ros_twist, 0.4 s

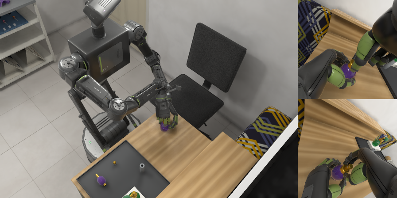R 463 63 86, 7 0 -100, 80 -60 5, 19, tips 9 30 123, 24 64 125, 6 65 125, -10 40 60, -21 39 55. L 466 65 44, 22 -85 -48, -97 -26 0, 47, tips 15 -14 125, 21 -74 125, 4 -78 126, -12 -77 121, -28 -73 109. Base. Camera 945 -609 1332, -42 45 -79, 72 70 2

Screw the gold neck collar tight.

right_twist: {linear: {x: 0.001, y: 0.003, z: 0.000}, angular: {x: 0.01, y: -0.01, z: -1.09}}
right_gripper: {position: 0.004}
right_thumb: {thumb_x: 0.004, thumb_y: -0.023, thumb_z: 0.014}
right_index: {index_x: 0.003, index_y: 0.014, index_z: 0.005}
right_middle: {middle_x: 0.001, middle_y: 0.010, middle_z: 0.004}
right_ring: {ring_x: 0.000, ring_y: 0.002, ring_z: -0.003}
right_little: {little_x: 0.000, little_y: 0.001, little_z: -0.003}
left_twist: {linear: {x: 0.000, y: 0.000, z: 0.000}, angular: {x: 0.00, y: 0.00, z: 0.00}}
left_gripper: {position: 0.032}
left_thumb: {thumb_x: 0.000, thumb_y: 0.000, thumb_z: 0.000}
left_index: {index_x: 0.000, index_y: 0.000, index_z: 0.000}
left_middle: {middle_x: 0.000, middle_y: 0.000, middle_z: 0.000}
left_ring: {ring_x: 0.000, ring_y: 0.000, ring_z: 0.000}
left_little: {little_x: 0.000, little_y: 0.000, little_z: 0.000}
cmd_vel: {linear: {x: 0.000, y: 0.000}, angular: {z: 0.000}}
